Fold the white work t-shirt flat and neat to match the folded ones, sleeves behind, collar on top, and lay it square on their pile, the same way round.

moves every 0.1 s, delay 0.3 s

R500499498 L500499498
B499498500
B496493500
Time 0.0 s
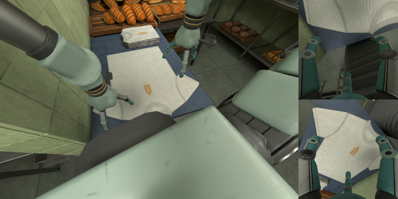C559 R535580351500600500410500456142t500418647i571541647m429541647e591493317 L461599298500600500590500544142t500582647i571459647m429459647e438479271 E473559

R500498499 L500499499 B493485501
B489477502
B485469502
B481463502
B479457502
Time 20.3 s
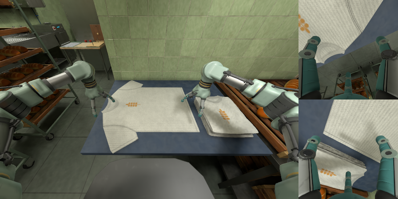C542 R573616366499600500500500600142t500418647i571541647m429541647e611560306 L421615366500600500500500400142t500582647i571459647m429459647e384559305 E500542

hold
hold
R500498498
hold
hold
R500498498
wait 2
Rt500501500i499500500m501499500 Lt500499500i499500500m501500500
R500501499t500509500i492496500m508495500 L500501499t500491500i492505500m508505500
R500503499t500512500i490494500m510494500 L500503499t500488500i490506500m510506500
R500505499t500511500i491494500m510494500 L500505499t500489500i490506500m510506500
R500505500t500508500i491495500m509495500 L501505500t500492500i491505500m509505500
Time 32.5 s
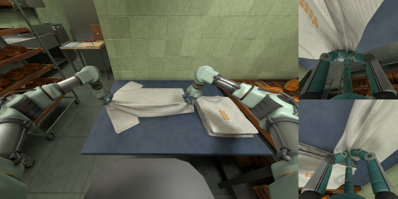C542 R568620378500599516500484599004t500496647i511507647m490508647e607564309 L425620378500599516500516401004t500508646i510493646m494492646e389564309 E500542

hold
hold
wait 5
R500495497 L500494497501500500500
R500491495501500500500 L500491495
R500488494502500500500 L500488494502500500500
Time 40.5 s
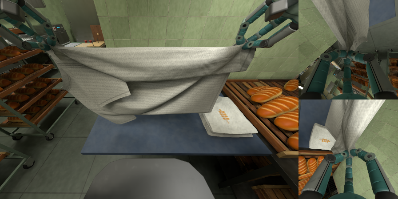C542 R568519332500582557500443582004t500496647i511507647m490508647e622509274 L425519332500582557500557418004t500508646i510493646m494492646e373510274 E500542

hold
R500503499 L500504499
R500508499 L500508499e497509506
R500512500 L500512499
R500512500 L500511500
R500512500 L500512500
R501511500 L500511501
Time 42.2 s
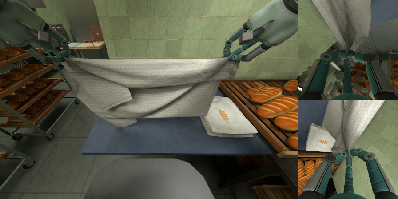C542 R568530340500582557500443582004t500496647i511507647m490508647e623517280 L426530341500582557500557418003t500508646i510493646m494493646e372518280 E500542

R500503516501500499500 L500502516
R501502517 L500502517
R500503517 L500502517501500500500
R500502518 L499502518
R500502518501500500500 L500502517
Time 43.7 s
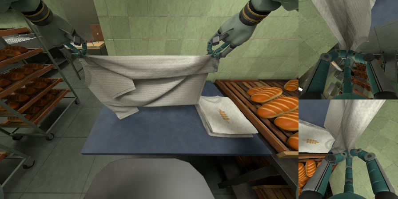C542 R568536366500581558500442581004t500496647i511507647m490508647e616524294 L426537366500581559500559419003t500508646i510493646m494493646e379526294 E500542

R500509514501500500500 L500508514
R500508513502500500500 L500508514501500500500
R500508513 L500509513
R500509512 L500509512
R500509512 L499509512501500500500
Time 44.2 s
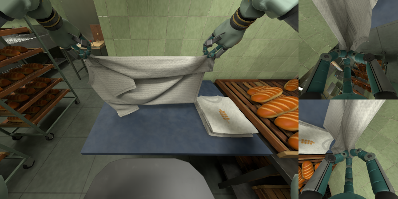C542 R568540373500581559500441581004t500496647i511507647m490508647e614528298 L426540373500581559500559419003t500508646i510493646m494493646e381529297 E500542

R501510512 L499509512
R501510511501500500500 L500510511501500500500
R500510510 L500510511
R500510510 L501510510501500500500
R500510510501500500500 L500510509
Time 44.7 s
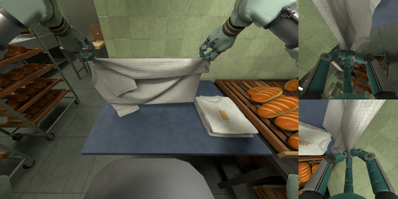C542 R568545379500580560500440580004t500496647i511507647m490508647e613532301 L425545379500580560500560420003t500508646i510493646m494493646e382533300 E500542

R500510509 L500510509501500500500
R500510508 L500510508501500500500
R500509508501500500500 L500509508
R500509507 L500509507501500500500
R500508507 L500509507
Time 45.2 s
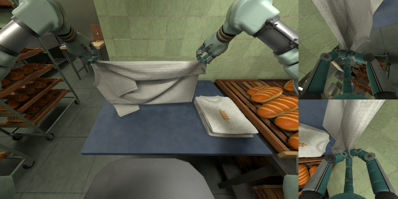C542 R568551385500580561500439580004t500496647i511507647m490508647e611537303 L426551385500579561500561421003t500508646i510493646m494493646e384537303 E500542

R500508506501500500500 L500508506
R500507505 L500507505501500500500
R500505502 L500504503
hold
R500498499
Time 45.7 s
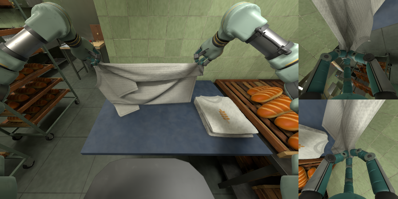C542 R568556389500579561500439579004t500496647i511507647m490508647e610540305 L426556389500579561500561421003t500508646i510493646m494493646e385541304 E500542

hold
hold
hold
hold
hold
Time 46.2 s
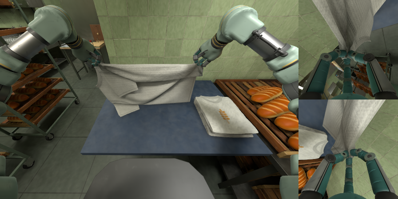C542 R568556389500579562500438579004t500496647i511507647m490508647e610540305 L426556389500579562500562421003t500508646i510493646m494493646e385541305 E500542

hold
hold
hold
hold
hold
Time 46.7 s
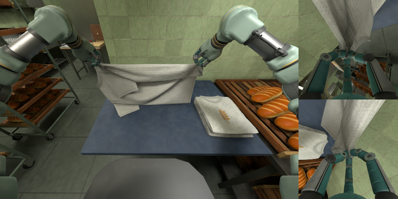C542 R568556389500579562500438579004t500496647i511507647m490508647e610540305 L426556389500579562500562421003t500508646i510493646m494493646e385541305 E500542

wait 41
R500503499 L500501501
R500507500501500500500 L500504504501500500500
R501511501 L500506506
R501511502 L500506507502500500500
R500512502502500500500 L500506507502500500500
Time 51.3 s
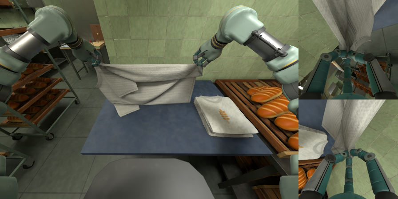C542 R568557389500579562500438579004t500496647i511507647m490508647e610541305 L426557390500579562500562421003t500508646i510493645m494493646e385541305 E500542

R500511503 L500507508502500500500
R500512504502500500500 L500508508502500500500
R500511505502500500500 L500508509503500500500
R500511506502500500500 L500508510503500500500
R500510508502500500500 L500508511503500500500
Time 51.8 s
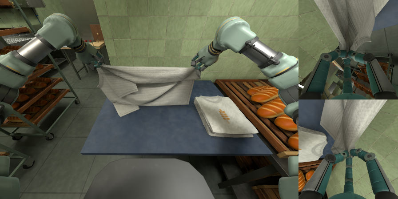C542 R568564391500577564500436577004t500496647i511507647m490508647e611546305 L426561395500577564500564423003t500508646i510493645m494493646e386545306 E500542

R500509510503500500500 L500508512
R500509512503500500500 L500509512503500500500
R500508513503500500500 L500508512503500500500
R500508514503500500500 L499508512503500500500
R500507515503500500500 L499508512503500500500
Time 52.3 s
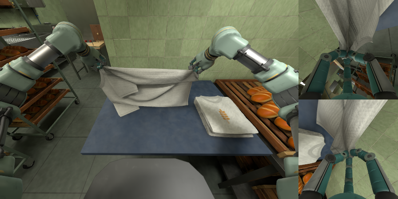C542 R568569396500575566500434575004t500496647i511507647m490508647e610550306 L426566401500575567500567425003t500508646i510493645m494493646e388549308 E500542

R500508516503500500500 L500509513503500500500
R500508517503500500500 L500509513503500501500
R500509516503500500500 L500510513
R500509516503500500500 L500509512503500500500
R501509514503500500500 L500510512
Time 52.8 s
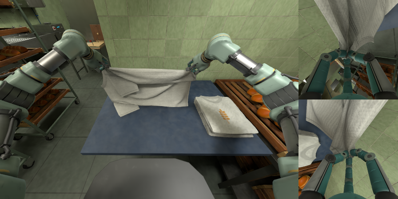C542 R568573403500573569500431573004t500496647i511507647m490508647e608553308 L426570407500572569500569428003t500508646i510493645m494493646e389552310 E500542

R500509514503500500500 L500510512503500500500
R500509513 L500509513
R500510513502500500500 L500509512502500500500
R500509513503500500500 L500509512502500500500
R500510513 L500510511503500500500
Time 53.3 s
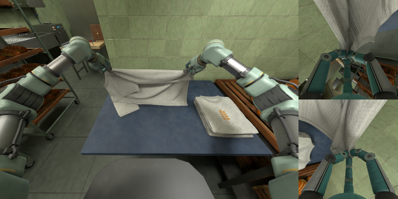C542 R568578412500570572500428570004t500496647i511507647m490508647e604558311 L426576414500569572500572431003t500508646i510493645m494493646e393557312 E500542

R500510513502500500500 L500509511
R500509512502500500500 L500509511502500500500
R500508511 L500508511502500500500
R501509511502500499500 L500508510502500500500
R500509510502500500500 L500508509502500500500
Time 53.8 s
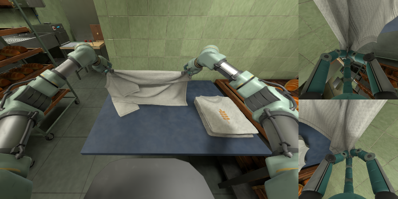C542 R568584419500567574500426567004t500496647i511507647m490508647e600561314 L426581420500567574500574433003t500508646i510493645m494493646e397560314 E500542

R500509510502500500500 L500508508
R500507509502501500500 L501508508502500500500
R500507509 L500507508
R499506508502500500500 L500506508
R500506507 L500505507501500500500
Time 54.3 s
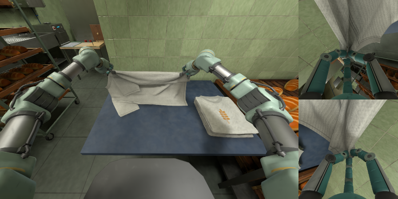C542 R569588424500566575500425566004t500496647i511507647m490508647e596564316 L426585425500566576500576434003t500508646i510493645m494493646e400563316 E500542

R500505506 L500504505
R500503503 L500502502
L500500500
hold
hold
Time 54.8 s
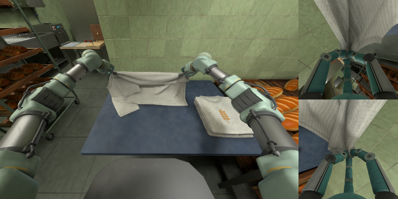C542 R568592428500564576500424564004t500496647i511507647m490508647e592565317 L426589429500565576500576435003t500508646i510493645m494493646e403564317 E500542

hold
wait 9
R500499494 L500498494
R500499490499500500500 L500498489
R501499486 L500499486499500500500
R500499484499500500500 L499500484
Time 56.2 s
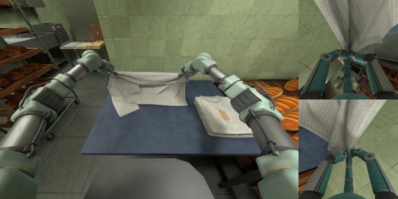C542 R568592428500564576500424564004t500496647i511507647m490508647e592565317 L426589429500565576500576435003t500508646i510493645m494493646e404564318 E500542

R500500484499500500500 L500501484498500500500
R500501484498500500500 L500502484
R500502484 L501502484498500500500
R500503483498500500500 L500503483498500500500
R500504483498500500500 L500503483498500500500
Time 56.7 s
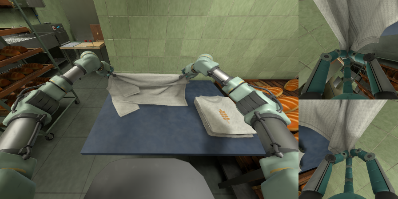C542 R568592422500566575500425566004t500496647i511507647m490508647e598567314 L426589423500566575500575434003t500508646i510493645m494493646e398565315 E500542

R500504483498500500500 L500504484498500500500
R500505483498500500500 L500506485498500500500
R500506484498500500500 L500508485498500500500
R501508484498500500500 L500510485498500500500
R500511485498500500500 L500511486498500500500
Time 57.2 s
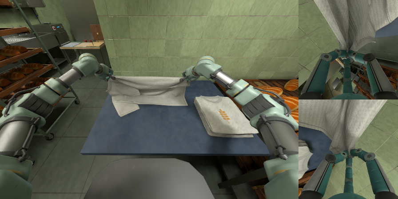C542 R568595415500568573500427568004t500496647i511507647m490508647e603568311 L426592416500568573500573432003t500508646i510493645m494493646e393567311 E500542

R500512485498500500500 L500513487498500500500
R500513486498500500500 L501514487498500500500
R500513486498500500500 L500514487498500500500
R500513486 L500514487
R501512486498500500500 L500513487498500500500
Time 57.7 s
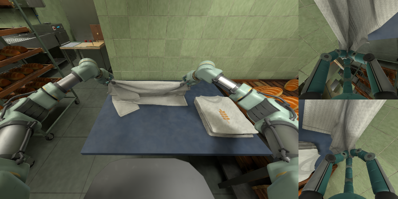C542 R568600409500570571500429570004t500496647i511507647m490508647e606570309 L426598411500571571500571429003t500508646i510493645m494493646e390569309 E500542

R500511486 L500512487
R500511487 L500511488
R500511487499500500500 L500512488499500500500
R501509488499500500500 L501511489499500500500
R500509489498500500500 L500510490498500500500
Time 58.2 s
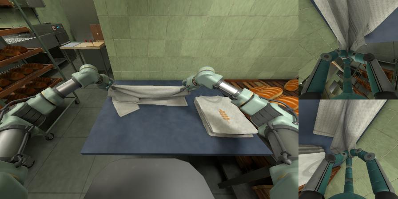C542 R568607403500572569500431572004t500496647i511507647m490508647e609573306 L426605405500572569500569428003t500508646i510493645m494493646e387572306 E500542

R500509490 L500510490
R500509490 L500509491
R500508490499500500500 L500509492499500500500
R500507491 L500507493
L500504495
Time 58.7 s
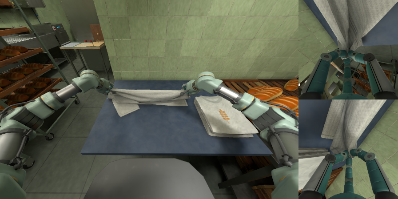C542 R568612398500574568500432574004t500496647i511507647m490508647e612576302 L426611400500574567500567426003t500508646i510493645m494493646e385575303 E500542

R500501497
hold
hold
hold
hold
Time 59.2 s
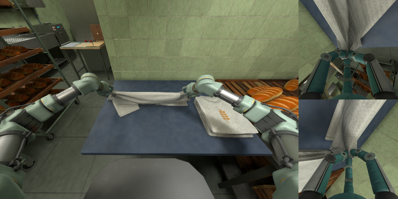C542 R568615396500574567500433574004t500496647i511507647m490508647e612577301 L426613399500574567500567426003t500508646i510493645m494493646e384576302 E500542

hold
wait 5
R500502497 L500501496
R500506495 L500505494
R500509493 L500508491
R501509492 L500509491499500500500
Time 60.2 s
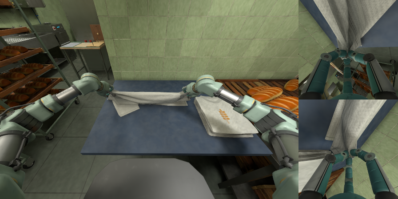C542 R568615396500574567500433574004t500496647i511507647m490508647e612577301 L426613399500574567500567426003t500508646i510493645m494493646e384576302 E500542

R501510491499500500500 L500509490
R500511491 L500510490
R500511490 L500510489
R500511489 L500510488
R501511488499500500500 L500511487499500500500
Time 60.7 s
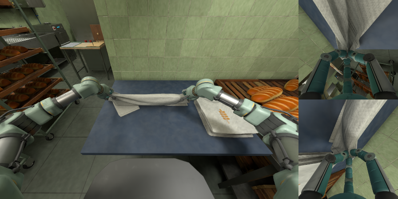C542 R568620393500575566500434575004t500496647i511507647m490508647e614580299 L426618395500575566500566425003t500508646i510493645m494493646e382579300 E500542

R500510487 L500511486
R500510486 L500511486499500500500
R500510486499500500500e504501495 L500511485499500500500
R500509485e504501495 L500510485
R500508484499500500500 L500510484499500500500
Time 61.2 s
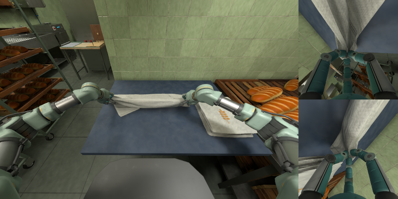C542 R568625388500576565500435576004t500496647i511507647m490508647e615582297 L426623390500576566500566424003t500508646i510493645m494493646e381581297 E500542

R500509483 L500511484
R501509483 L500511484
R501510484 L500511485
R500510484 L500510485e497502495
R500510485 L500511486
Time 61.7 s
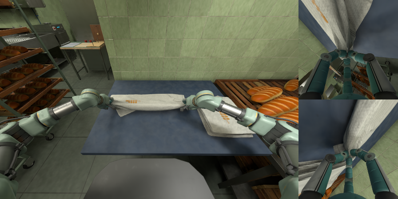C542 R568631381500576565500435576004t500496647i511507647m490508647e618584293 L426630383500576564500564424003t500508646i510493645m494493646e378584293 E500542

R500509485 L500511486
R500510486 L501511487
R500509487 L500510487
R500510487 L500510488
R500509488 L500510488
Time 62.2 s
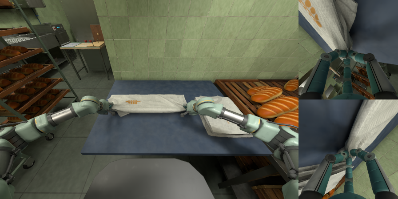C542 R568635375500576565500435576004t500496647i511507647m490508647e620586290 L426635377500576565500565424003t500508646i510493645m494493646e376585290 E500542

R500508488 L501510489
R501508489 L500509490
R501507490 L500507491
R500506491 L500506491
R500504494 L500503494
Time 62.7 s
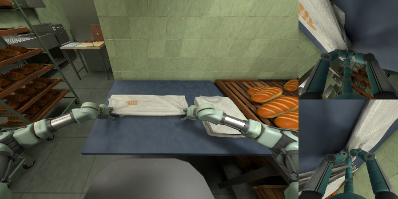C542 R568641369500576565500435576004t500496647i511507647m490508647e622589286 L426641372500576565500565424003t500508646i510493645m494493646e374588286 E500542

R500501497 L500501497
hold
hold
hold
hold
hold
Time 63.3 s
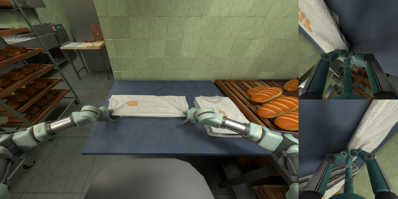C542 R568643367500576564500436576004t500496647i511507647m490508647e622590284 L426643370500576564500564424003t500508646i510493645m494493646e374589285 E500542

R500499497 L500499497
R500499496 L500499496
R500499494 L500500494
R500499494 L500499493
R501500493 L500499492
R501500492 L500499491
R501500492 L499500491
R500500492 L499500491
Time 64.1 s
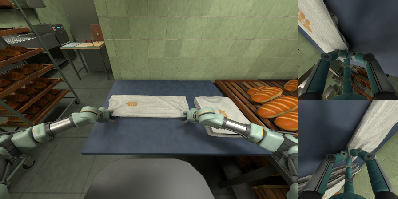C542 R568643366500576565500435576004t500496647i511507647m490508647e623590283 L426643368500576564500564424003t500508646i510493645m494493646e373589284 E500542

R500500493 L500500492
R501500493 L500500492
R501499494 L500500493
R500499494 L499499494
hold
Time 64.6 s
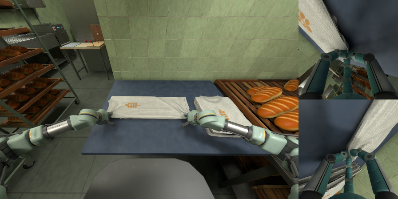C542 R568644363500576565500435576004t500496647i511507647m490508647e624590282 L425643365500576565500565424003t500508646i510493645m494493646e372589282 E500542

hold
hold
hold
hold
hold
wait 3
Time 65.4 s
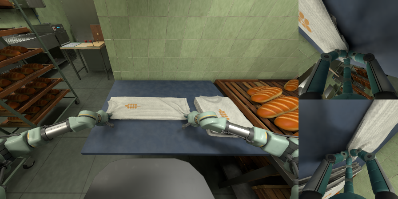C542 R569644361500576564500436576004t500496647i511507647m490508647e624590281 L425644363500576564500564424003t500508646i510493645m494493646e371589281 E500542

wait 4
R501498499t500531476 Li467520470
Rt500521484i472483477m527481477 L500498498t500480485i475515479m525518477
R501497499t500497496i494495493m506494493 L500497498t500501496i495504494m502505493
R500496498t500477499i512506499m487505499 L500496498t500519500i513493501m483494500
R501496498t500476500i516510500m483508500 L500496499t500522501i517490502m479491501
R501496498t500475501i518512502m480511502 L500496499t500522502i519489503m478490503
R500496499t500489501i510506502m489506502 Lt500509501i510494502m489494502
R500496499t500498501i503502501m497502501 L500497498t500502500i503499500m497498500
R500497498 L500497498i499501500
R500497498t500501500i499499500 Lm501501500
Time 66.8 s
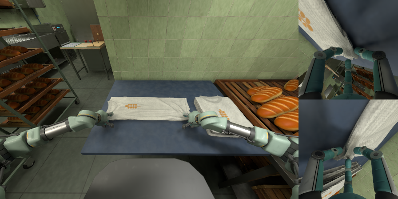C542 R569643361500576565500435576039t500472646i524514646m477514646e625589281 L425643363500576565500565424040t500529646i524486646m477486646e371589281 E500542

R500496499 L500496499t500499500
R501496499 Li499500500
R501496499 L499496498
hold
R500496499 L499496498
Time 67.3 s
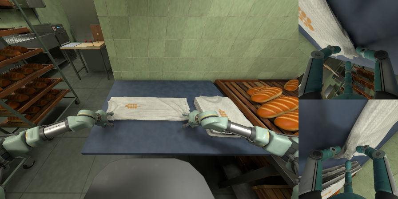C542 R569642361500576564500436576045t500470647i527515647m473516647e625589281 L425642363500576564500564424045t500531646i527485647m473485647e371588281 E500542

R500496498
R500496495 L499496495
R500496491 L499496492
R500496489 L499496489
R500496488 L499497488
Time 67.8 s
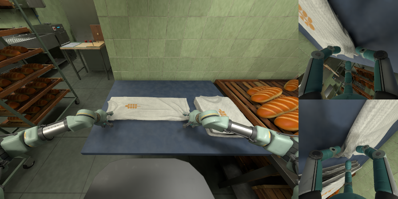C542 R569641361500576564500436576045t500470646i527515647m473515647e625588281 L425641363500576564500564424044t500530646i526485647m473485647e370587280 E500542

R500497489 L499497488
R500497489 L499497489
R500497489 L499496489
R500496489 L499496489
R500494489498500500500 L499493488498500500500
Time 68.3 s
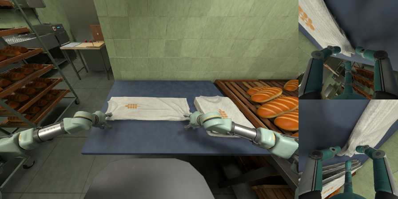C542 R569639356500576565500435576045t500470646i527515647m473515647e627588279 L424640358500576564500564424044t500530646i526485647m473485647e368587278 E500542

R499491489497500500500 L500491488497500500500
R499489489496500500500 L500489489497500500500
R499489489 L500489489497500500500
R499488489497500500500 L500489488496500500500
R498488490496500500500 L500488488496500500500
